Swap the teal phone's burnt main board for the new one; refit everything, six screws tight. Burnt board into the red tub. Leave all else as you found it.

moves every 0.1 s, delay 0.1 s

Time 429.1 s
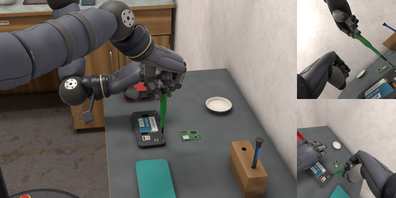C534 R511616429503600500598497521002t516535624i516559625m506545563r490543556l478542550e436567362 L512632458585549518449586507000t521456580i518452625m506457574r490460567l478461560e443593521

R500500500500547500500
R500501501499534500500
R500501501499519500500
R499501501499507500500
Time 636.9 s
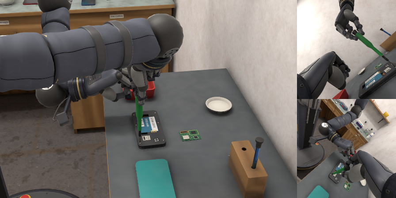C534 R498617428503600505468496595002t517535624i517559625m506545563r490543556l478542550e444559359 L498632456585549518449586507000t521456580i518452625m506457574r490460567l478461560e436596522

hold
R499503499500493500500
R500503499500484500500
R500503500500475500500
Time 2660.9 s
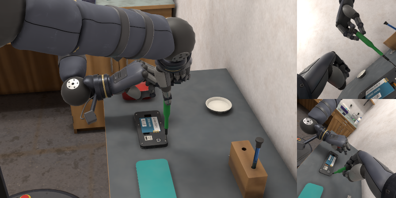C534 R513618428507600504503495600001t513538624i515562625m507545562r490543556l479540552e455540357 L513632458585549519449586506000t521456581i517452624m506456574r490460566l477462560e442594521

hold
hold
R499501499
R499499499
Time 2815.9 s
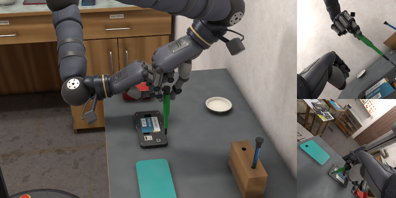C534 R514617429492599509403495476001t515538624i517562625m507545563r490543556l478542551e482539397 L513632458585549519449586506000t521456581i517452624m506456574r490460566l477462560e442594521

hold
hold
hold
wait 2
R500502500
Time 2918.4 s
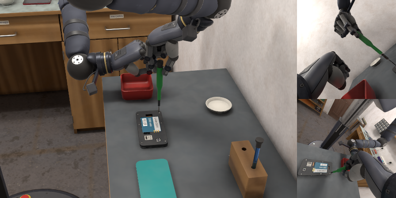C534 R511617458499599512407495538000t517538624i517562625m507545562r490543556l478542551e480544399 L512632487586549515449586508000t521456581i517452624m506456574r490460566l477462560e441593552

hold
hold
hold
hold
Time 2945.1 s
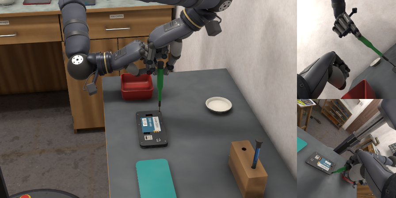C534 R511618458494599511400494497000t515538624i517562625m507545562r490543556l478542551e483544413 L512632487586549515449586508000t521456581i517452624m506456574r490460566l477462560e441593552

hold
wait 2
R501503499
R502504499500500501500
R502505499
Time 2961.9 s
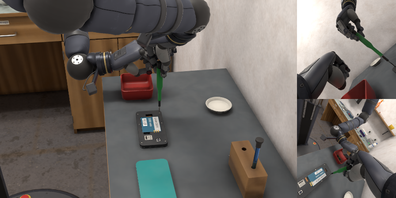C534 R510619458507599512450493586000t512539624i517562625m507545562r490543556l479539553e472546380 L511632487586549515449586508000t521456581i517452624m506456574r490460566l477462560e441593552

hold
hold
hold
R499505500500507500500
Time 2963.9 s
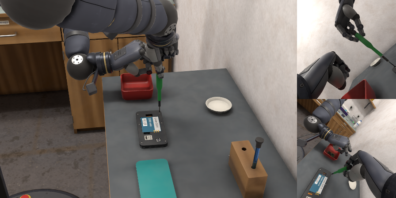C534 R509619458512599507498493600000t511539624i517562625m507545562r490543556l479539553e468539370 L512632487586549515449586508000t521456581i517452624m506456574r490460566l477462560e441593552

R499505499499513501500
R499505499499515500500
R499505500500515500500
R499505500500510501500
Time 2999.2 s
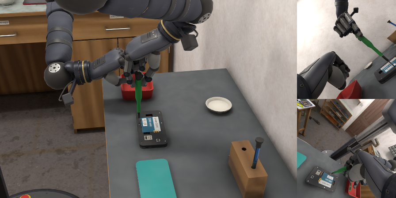C534 R498619445493599512400493498000t512539624i517562625m507545562r490543556l479539553e478543391 L499632474586549514449586509000t521456581i517452624m506456574r490460566l477462560e435596543

R499505500500506500500
R499505499500512500500
R499505498500515500500
R499505497500515500500 L500500499
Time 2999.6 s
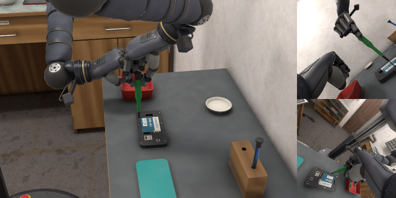C534 R498619446494599513401493509000t512539624i517562625m507545562r490543556l479539553e477543389 L499632475586549514449586509000t521456581i517452624m506456574r490460566l477462560e435596543

R500505498500510500500
hold
hold
R499505500500506500500
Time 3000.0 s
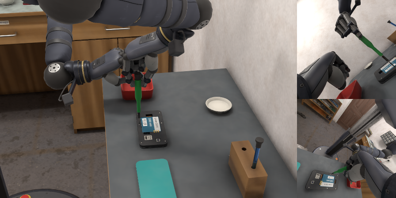C534 R498619445496599514402493521000t511539624i517562625m507545562r490543556l479539553e475544385 L499632474586549514449586509000t521456581i517452624m506456574r490460566l477462560e435596543

R498505499500513500500
R498505498499516500500e493500486
R499505498499515500500
R500505499500509500500
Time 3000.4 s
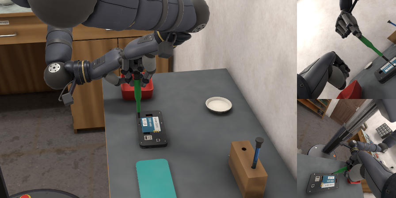C534 R497619445498599514408493539000t510539623i517562625m507545562r490543556l479539553e473544380 L498632474586549514449586509000t521456581i517452624m506456574r490460566l477462560e435597543

hold
hold
hold
R499505499500507500500
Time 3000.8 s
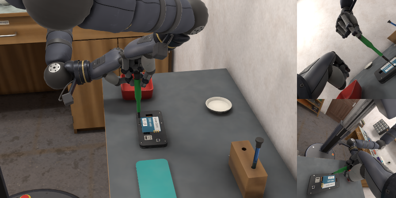C534 R497619445499599514409493542000t510539623i517562625m507545562r490543556l479539553e472544379 L499632475586549514449586509000t521456581i517452624m506456574r490460566l477462560e435597543

R498505498500513500500
R498505498500515500500
R499505498499514500500
R500505499499510500500
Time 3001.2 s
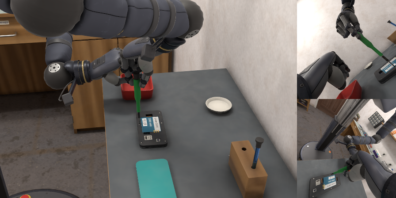C534 R497619445501599514418493557000t510539623i517562625m507545562r490543556l479539553e470544375 L498632474586549514449586509000t521456581i517452624m506456574r490460566l477462560e435597543

hold
R500505500
hold
R499505499500501500500
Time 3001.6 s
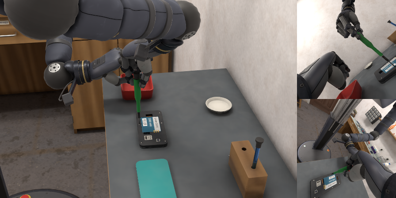C534 R497619445502599514422493562000t510539623i517562625m507545562r490543556l479539553e468545373 L499632475586549514449586509000t521456581i517452624m506456574r490460566l477462560e435597543

R499505499500506500500
R498505499500512500500e493499490
R498505499499515500500
R499505499499514500500
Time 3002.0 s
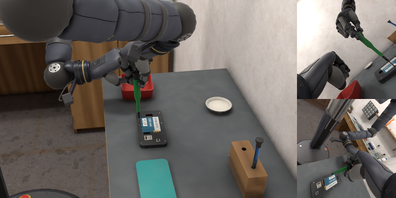C534 R496619445503599514429493570000t510539623i517562625m507545562r490543556l479539553e467544371 L499632474586549514449586509000t521456581i517452624m506456574r490460566l477462560e435597543

R499505499500509500500
hold
R500505499500501500500
hold
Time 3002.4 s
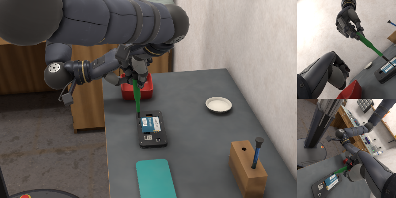C534 R496619445505599513437493577000t510539623i517562625m507545562r490543556l479539553e464544368 L498632474586549514449586509000t521456581i517452624m506456574r490460566l477462560e435597543

hold
R501503500
R503502500
R504501500
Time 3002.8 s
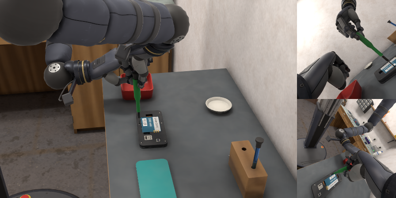C534 R497619445505599513437493577000t510539623i517562625m507545562r490543556l479539553e464544368 L499632474586549514449586509000t521456581i517452624m506456574r490460566l477462560e435597543

R503500500
R502498501
R501496501
hold
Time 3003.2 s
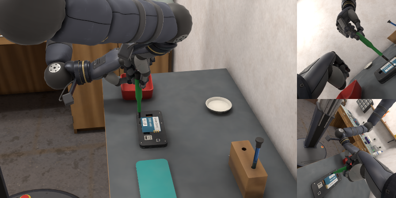C534 R498618445505599513437493578000t513538624i517562625m507545562r490543556l479539553e464544368 L499632474586549514449586509000t521456581i517452624m506456574r490460566l477462560e435597543

R500498500
hold
R500500500
hold
R500501500
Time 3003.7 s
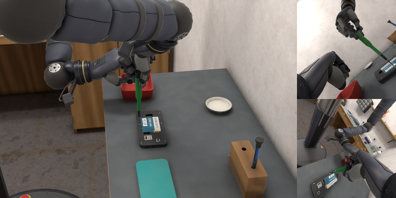C534 R498618445505599513437493578000t514538624i517562625m507545562r490543556l479539553e465543368 L499632474586549514449586509000t521456581i517452624m506456574r490460566l477462560e435597543

hold
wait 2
R501496501500487500500 L509500501e508497499
R504492501500475500500 L518500502
R513493503500470499500 L523500503
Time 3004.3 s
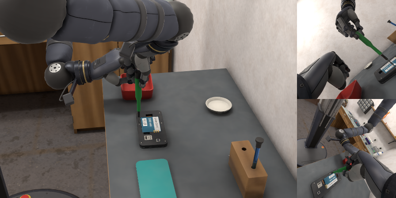C534 R498616445504599514428493569000t514538624i517562625m507545562r490543556l479539553e468543372 L501632474586549515449586509000t521456581i517452624m506456574r490460566l477462560e438596543

R520497504500470500500e525496539 L523501503
R523498504499469500500 L522500503
R523499504499469500500 L520499502
R521501504500470500500 L512500501
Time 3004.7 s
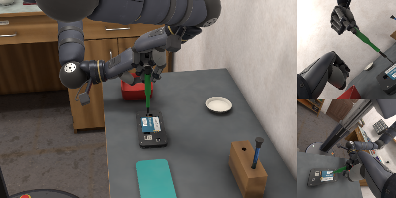C534 R505615446498599514407493536000t514538624i517562625m507545562r490543556l479539553e476542385 L510632475586549515449586509000t521456581i517452624m506456574r490460566l477462560e441594542

R517503503500470499500
R510505502499469499500
R504506502499471499500e507497532
R501504501499482499500
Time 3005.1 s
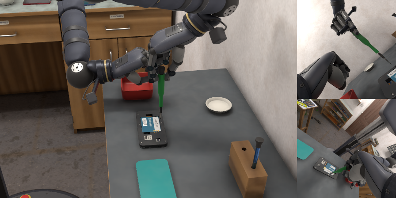C534 R512617447492599512401493486000t514538624i517562625m507545562r490543556l479539553e483542407 L513632476586549514449586509000t521456581i517452624m506456574r490460566l477462560e442594542

hold
R500501499 L500499500
hold
L500500500
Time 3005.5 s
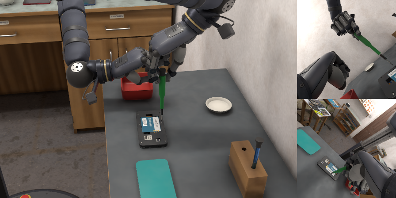C534 R512617447491599510403494476000t514538624i517562625m507545562r490543556l479539553e483541409 L513632476586549515449586509000t521456581i517452624m506456574r490460566l477462560e442594542

R499502500
R499503500
hold
hold
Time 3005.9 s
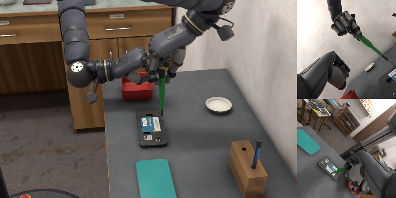C534 R512618447491599510403494476000t514538624i517562625m507545562r490543556l479539553e483542409 L513632476586549514449586509000t521456581i517452624m506456574r490460566l477462560e442594542

hold
R500502500
R500503500
hold
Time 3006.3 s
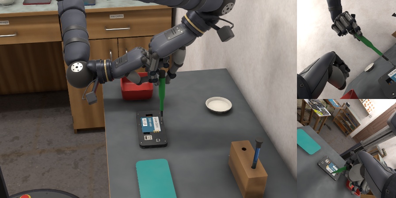C534 R512619447491599510403494476000t514538624i517562625m507545562r490543556l479539553e483542409 L513632476586549514449586509000t521456581i517452624m506456574r490460566l477462560e442594542

hold
hold
R500500500
R500499500
R500499500
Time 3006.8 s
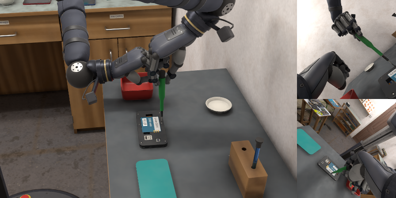C534 R512618447491599510403494476000t514538624i517562625m507545562r490543556l479539553e483542409 L513632476586549514449586509000t521456581i517452624m506456574r490460566l477462560e442594542

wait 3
R499501500
hold
R500501500
hold
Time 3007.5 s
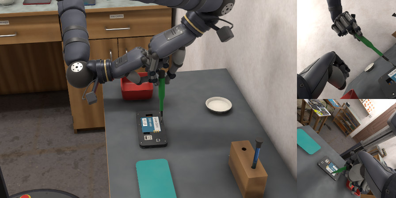C534 R512619447491599510403494476000t514538624i517562625m507545562r490543556l479539553e483542409 L513632476586549514449586509000t521456581i517452624m506456574r490460566l477462560e442594542

hold
hold
R500500500
R500498500
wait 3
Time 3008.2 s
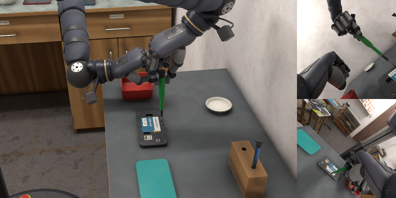C534 R512618447491599510403494476000t514538624i517562625m507545562r490543556l479539553e483542409 L513632476586549514449586509000t521456581i517452624m506456574r490460566l477462560e442594542

R500502500
R500503500
hold
hold
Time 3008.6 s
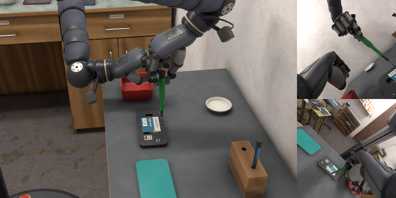C534 R512619447491599510403494476000t514538624i517562625m507545562r490543556l479539553e483542409 L513632476586549514449586509000t521456581i517452624m506456574r490460566l477462560e442594542

R500503499
R500504499
R500505499
R499506499500501500500
R499506498500506500500
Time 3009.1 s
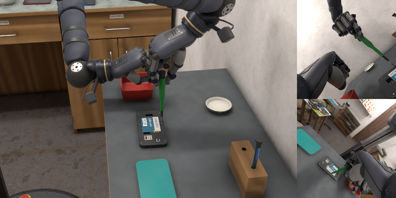C534 R512619447491599510403494476000t514538624i517562625m507545562r490543556l479539553e483543409 L513632476586549514449586509000t521456581i517452624m506456574r490460566l477462560e442594542

R500506498500512500500
R500506498500515501500
R500506499500514501500
R500505499500509500500
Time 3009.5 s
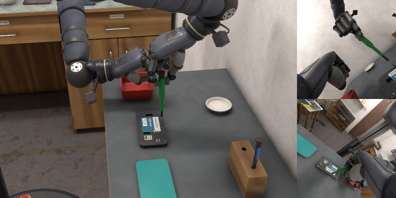C534 R512619447493599512400493493000t512539624i517562625m507545562r490543556l479539553e482543406 L513632476586549514449586509000t521456581i517452624m506456574r490460566l477462560e442594542

hold
hold
R499505500500507500500
R499506499500513500500e497501488
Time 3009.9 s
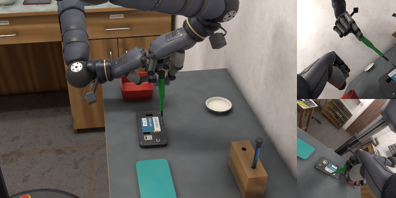C534 R512619447494599512400493501000t512539624i517562625m507545562r490543556l479539553e481544403 L513632476586549514449586509000t521456581i517452624m506456574r490460566l477462560e442594542

R499505498500516500500
R500505498500515500500
R500505499500509500500
hold
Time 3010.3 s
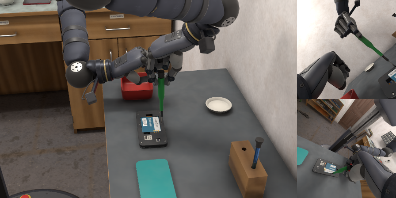C534 R512619446496599513402493520000t511539623i517562625m507545562r490543556l479539553e480544398 L513632476586549515449586509000t521456581i517452624m506456574r490460566l477462560e442594542

hold
R499505500500507500500
R499505500500513500500
R499505498500515500500
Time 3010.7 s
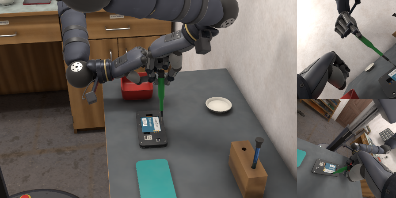C534 R511619447497599514405493529000t511539623i517562625m507545562r490543556l479539553e479545395 L513632476586549514449586509000t521456581i517452624m506456574r490460566l477462560e442594542

R499505498500515500500
R500505499500510500500
hold
hold
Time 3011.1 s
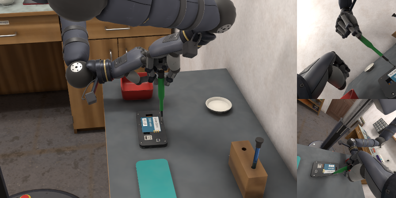C534 R511619446499599514409493542000t510539623i517562625m507545562r490543556l479539553e477545391 L513632476586549514449586509000t521456581i517452624m506456574r490460566l477462560e442594542

R500505500
hold
hold
hold
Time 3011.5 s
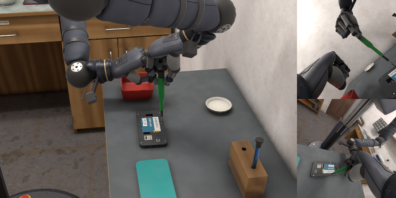C534 R511619447499599514409493542000t510539623i517562625m507545562r490543556l479539553e477545390 L513632476586549514449586509000t521456581i517452624m506456574r490460566l477462560e442594542

R499505499500506500500
R498505499499513500500e494500486
R498505499499516500500e493499484
R499505499500515500500l501498501
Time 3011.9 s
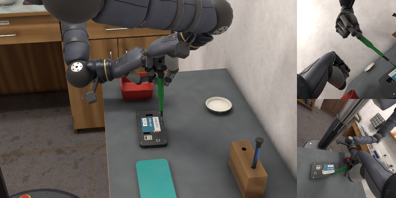C534 R511619447501599514417494555000t510539623i517562625m507545562r490543556l479539553e475545386 L513632476586549514449586509000t521456581i517452624m506456574r490460566l477462560e442594542

R500505499500509500500
Ri501487496
hold
hold
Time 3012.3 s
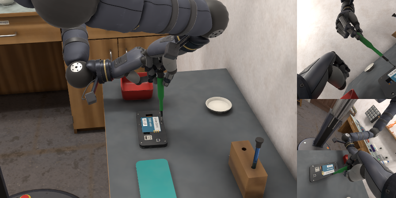C534 R511619447502599514421493561000t511540623i517563625m507545562r490543556l479537554e474545384 L513632476586549514449586509000t521456581i517452624m506456574r490460566l477462560e442594542

Rt508520492
hold
hold
hold
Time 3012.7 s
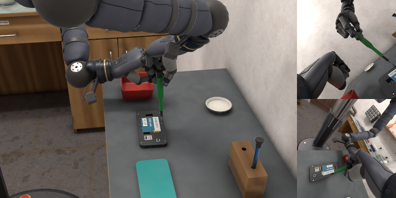C534 R511619447502599514421493561000t511540623i517564626m507545563r490543556l479537554e474545384 L513632476586549514449586509000t521456581i517452624m506456574r490460566l477462560e442594542

R500505500500507500500
R499505500500513500500
R499505499500515500500
R499505498500514500500
